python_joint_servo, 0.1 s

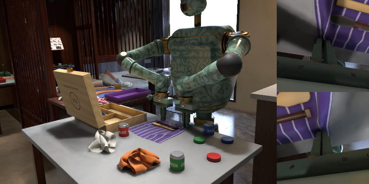R joints 86 19 -120 121 -141 81 -91, 291 -64 15, 0 0 -100, -1 -100 0, 2. L joints 85 27 -120 125 -145 82 -96, 292 102 15, 1 1 -100, -1 -100 -1, 7. Torso joints 334. Base. Camera 1170 835 437, -61 -77 -21, -78 63 -5
right.servo_j([1.509, 0.326, -2.095, 2.120, -2.459, 1.409, -1.593])
right.gripper.move(0.002)
left.servo_j([1.490, 0.465, -2.098, 2.189, -2.526, 1.435, -1.683])
left.gripper.move(0.007)
torso.move(0.334)
base.move(0.000, 0.000, 0.000)

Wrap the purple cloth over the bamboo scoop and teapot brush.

right.servo_j([1.533, 0.339, -2.073, 2.124, -2.406, 1.410, -1.626])
right.gripper.move(0.004)
left.servo_j([1.515, 0.473, -2.076, 2.191, -2.473, 1.437, -1.714])
left.gripper.move(0.005)
